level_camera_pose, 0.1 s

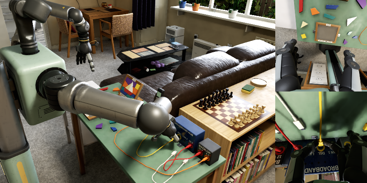R 185 806 945, 35 87 33, -63 -4 78, 10, tips 0 -16 144, 23 77 145, 0 12 146, -23 77 145. L -308 557 1327, 0 100 0, 63 0 -78, 126, tips 0 76 145, 23 -74 147, 0 -74 147, -23 -74 147. Base. Camera 857, 0 49 87, 100 0 0
R546701486535587533437496578010t500500500i500500500m500500500r500500500 L423639582500600500563500422126t500500500i500500500m500500500r500500500 B500500500

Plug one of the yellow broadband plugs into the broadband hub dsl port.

R547701487534588533437495578000t500517493m500474487
